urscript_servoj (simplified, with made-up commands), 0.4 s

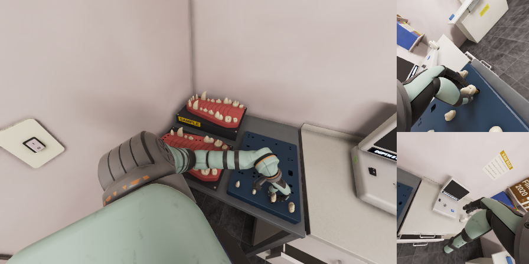R joints 142 64 -92 81 -108 112 -171, 429 -173 624, 0 0 -100, 100 0 0, 81, tips 13 -10 103, 18 89 104, 3 90 105. L joints 22 30 -32 106 -156 82 143, 415 101 34, 0 0 -100, -55 83 0, 14, tips 13 -25 105, 20 -51 105, 5 -51 106. Torso joints 443. Base. Head 58 44. Camera 36 70 609, 38 62 -69, 85 -52 0
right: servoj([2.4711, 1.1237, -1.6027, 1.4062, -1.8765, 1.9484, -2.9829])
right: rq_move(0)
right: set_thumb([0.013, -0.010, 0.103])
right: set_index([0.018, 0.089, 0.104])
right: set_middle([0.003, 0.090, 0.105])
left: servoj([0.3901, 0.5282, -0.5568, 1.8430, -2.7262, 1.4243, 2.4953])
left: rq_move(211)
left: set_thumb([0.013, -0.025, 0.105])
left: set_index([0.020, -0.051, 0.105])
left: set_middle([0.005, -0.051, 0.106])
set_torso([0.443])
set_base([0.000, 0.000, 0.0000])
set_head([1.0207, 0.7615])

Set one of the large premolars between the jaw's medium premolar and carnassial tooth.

right: servoj([2.4720, 1.1232, -1.6026, 1.4068, -1.8767, 1.9490, -2.9820])
left: servoj([0.3764, 0.7092, -0.4672, 1.9015, -2.4549, 1.4763, 2.2471])
left: rq_move(255)
left: set_thumb([0.014, -0.037, 0.101])
left: set_index([0.019, -0.046, 0.103])
left: set_middle([0.005, -0.044, 0.103])
set_base([0.000, 0.000, -0.0001])
